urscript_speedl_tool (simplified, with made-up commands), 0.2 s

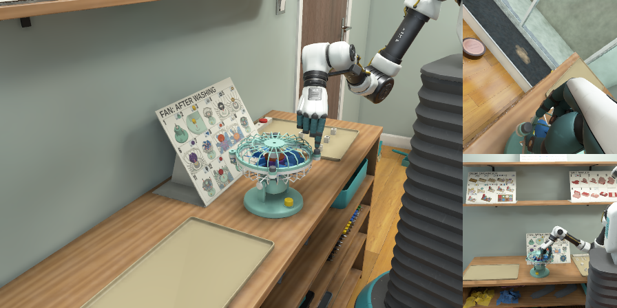R 217 430 1038, 0 100 0, -20 0 -98, 16, tips 15 26 125, 15 69 126, 7 44 72, -10 40 64, -21 39 59. Base. Camera 627, -1 41 91, 100 2 0

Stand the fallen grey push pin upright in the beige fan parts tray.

speedl(in_tool([-0.080, -0.082, -0.093, 0.00, 0.00, 0.60]), a=5)
rq_move(214)
set_thumb([0.000, 0.000, 0.000])
set_index([0.000, 0.000, 0.000])
set_middle([0.000, -0.001, 0.008])
set_ring([0.000, 0.000, 0.005])
set_little([0.000, 0.000, 0.000])
set_base([0.000, 0.000, 0.00])
